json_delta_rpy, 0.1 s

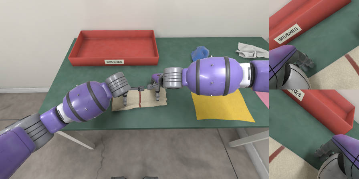R 495 -109 32, -6 -1 -100, 99 13 -6, 96, tips 15 -9 124, 21 102 125, 4 102 126, -12 102 122. L 471 55 30, -7 0 -100, -99 -14 7, 96, tips 15 9 124, 21 -102 125, 4 -102 125, -13 -103 121. Base. Head 0 55. Camera 139 0 548, 57 0 -82, 0 -100 0

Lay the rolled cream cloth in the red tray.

{"right": {"position": {"x": 0.1, "y": -0.7, "z": 0.3}, "rotation": {"roll": 0.0, "pitch": -0.2, "yaw": 0.0}, "grip": 0.99}, "left": {"position": {"x": 0.7, "y": 0.2, "z": 0.0}, "rotation": {"roll": 0.1, "pitch": -0.2, "yaw": 0.0}}}
